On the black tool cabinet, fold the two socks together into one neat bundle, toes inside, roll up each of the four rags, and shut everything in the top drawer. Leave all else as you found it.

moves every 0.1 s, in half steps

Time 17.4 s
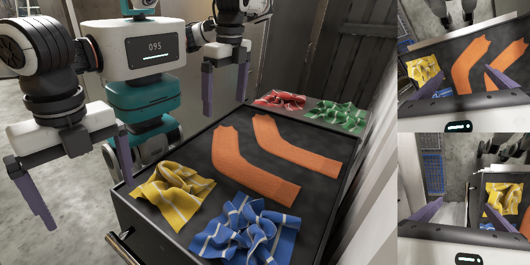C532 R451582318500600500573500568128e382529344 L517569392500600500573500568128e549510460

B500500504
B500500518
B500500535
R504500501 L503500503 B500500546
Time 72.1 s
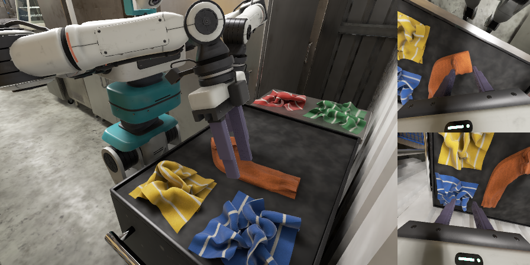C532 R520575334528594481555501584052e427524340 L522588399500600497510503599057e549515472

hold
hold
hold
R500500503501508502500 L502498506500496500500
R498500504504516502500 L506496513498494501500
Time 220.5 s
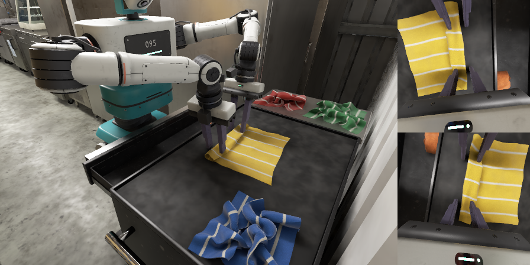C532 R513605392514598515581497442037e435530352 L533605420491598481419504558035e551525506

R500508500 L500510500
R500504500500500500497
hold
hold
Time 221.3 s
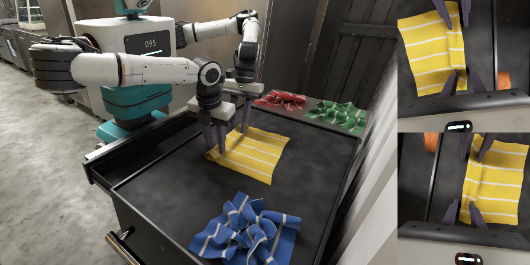C532 R513606392515598515582497442034e435530352 L533606420492598481419504558035e551525506

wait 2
R500502500
L501504502
hold
R500502500500500500493 L500504500501500502492
R503502497 L502504499
R506502495501500502485 L506504498501500502484
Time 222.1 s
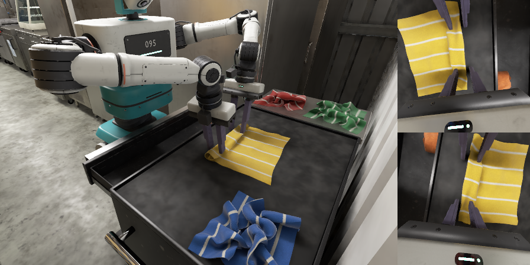C532 R514606392515598515582497442021e435530352 L534606420491598481419504558035e551525505

R508502494 L509504495
R508504494500500500490 L509504495500500500477
R508502494 L506506495
R508504494500500500495 L508506494501500502494
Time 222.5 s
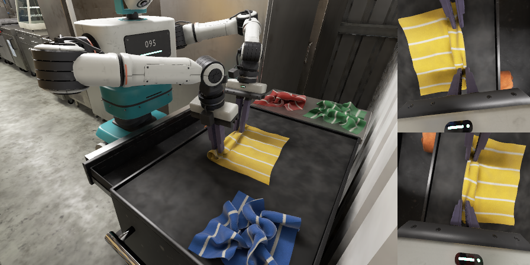C532 R515605391515598515582497443004e436530353 L535605419491598481419504558005e551526505

R508504494500500500495 L509504495501500502494
R508504494 L509506495
hold
hold
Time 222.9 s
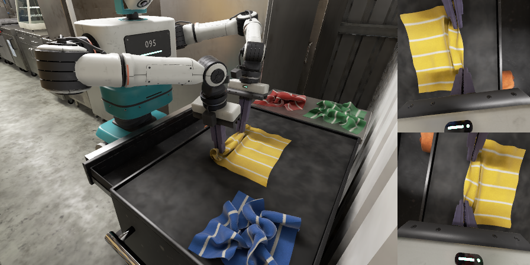C532 R516605390515598515582497443003e437530353 L536605418491598481419503558002e551526504

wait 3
R494500499 L497502503
R488496502 L490498503
R479492506500502503500 L481494508
R475490510 L473490511
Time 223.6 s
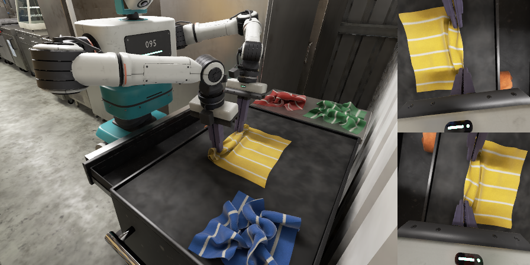C532 R514605391514598515581497442003e435530352 L534605419490598482419503558002e551526505

R471490515501500502500 L470490514501500502500
R471492515503500503500 L471492515503500503500
R476492512504500505500 L476492514504500505500
R485490507505500506500 L485492510505500506500
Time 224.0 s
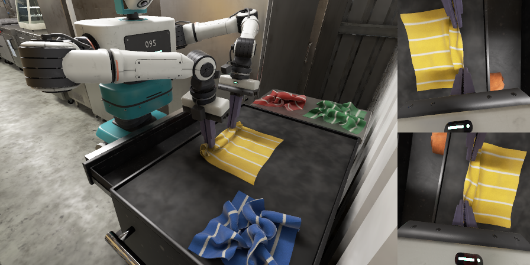C532 R508603394512598517581500442003e432528351 L528603422489598483418501558002e551524506

R499486498508500514500 L500486500511500514500
R511484491515500522500 L512482490518500522500
R520490487518500526500 L519488485518500526500
R523496484518500526500 L520498484517500525500
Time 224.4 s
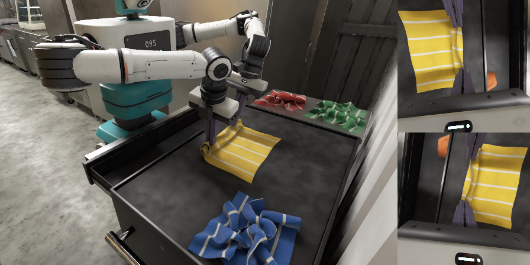C532 R509600392498596526580517443003e438530354 L530600420475596493420483557002e550526500

R525502483517500525500 L522502482517500525500
R525506483516500523500 L523506484517500525500
R523512484516500520500 L523512484516500520500
R522516485515502519500 L522516485514500517500
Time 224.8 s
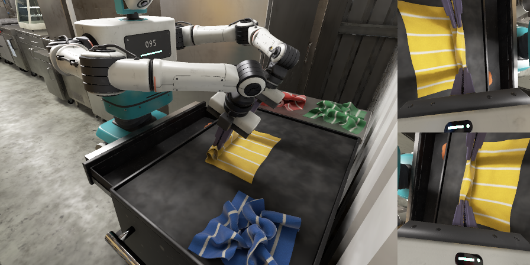C532 R514601389481590539575539447003e452536363 L535601417457590506425461553002e547533486

R517516486510502515500 L516516487511500514500
R511514491506500511500 L511514491508500509500
R505508496 L505508496504500505500
hold
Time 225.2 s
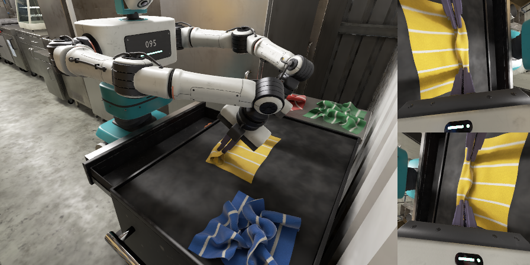C532 R517603387473585545571549449003e462541373 L537604415449585511429451551002e543538477

hold
hold
hold
R502500499
R502500499
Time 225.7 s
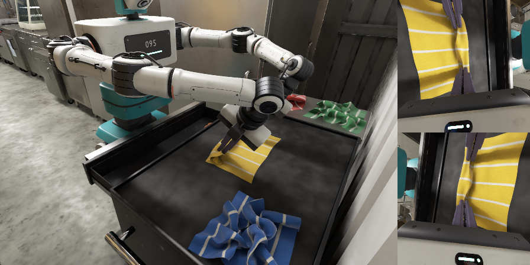C532 R517603387473586544571548449003e462540373 L537604415450586511429451551002e543538477

R502502499
hold
hold
hold
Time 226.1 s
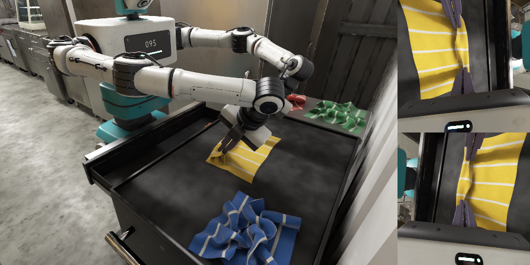C532 R517603387473586544571548449003e462541373 L537604415450586511429452551002e543538477

R503498497500500500505 L504498499499500498506
R506498495499500498514 L506498498499500498515
R508496494 L508496494499500498500
R508492491497500497510 L509492492497500497521
